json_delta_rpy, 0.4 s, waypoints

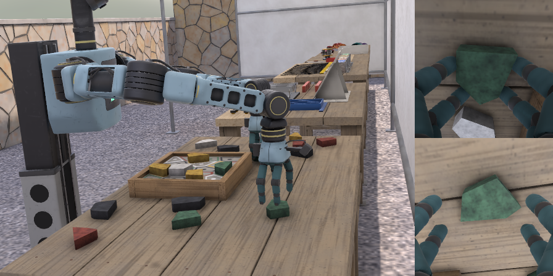R 573 -328 54, 0 0 -100, -40 -92 0, 84, tips 19 -50 131, 19 50 131, -19 50 131, -19 -50 131. L 565 166 32, 0 0 -100, -24 -97 0, 52, tips 19 34 131, 19 -33 131, -19 -23 131, -19 24 131. Base. Camera 476 -1552 464, -5 98 -21, 100 4 -7

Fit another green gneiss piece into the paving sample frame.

{"right": {"position": {"x": -0.4, "y": -0.3, "z": 0.1}, "thumb": {"thumb_x": 0.0, "thumb_y": -0.2, "thumb_z": 0.0}, "index": {"index_x": 0.0, "index_y": -0.2, "index_z": 0.0}, "middle": {"middle_x": 0.0, "middle_y": 0.4, "middle_z": -0.1}, "ring": {"ring_x": 0.0, "ring_y": -0.4, "ring_z": 0.0}}, "left": {"position": {"x": -31.7, "y": -21.9, "z": 74.4}, "rotation": {"roll": -0.1, "pitch": -0.1, "yaw": -8.6}, "grip": 0.33, "thumb": {"thumb_x": 0.0, "thumb_y": -4.9, "thumb_z": -0.7}, "index": {"index_x": 0.0, "index_y": 9.3, "index_z": -1.6}, "middle": {"middle_x": 0.0, "middle_y": 8.9, "middle_z": -2.5}, "ring": {"ring_x": 0.0, "ring_y": -9.3, "ring_z": -2.3}}, "base": {"forward": 0.1, "left": 0.0, "turn_left": 0.0}}
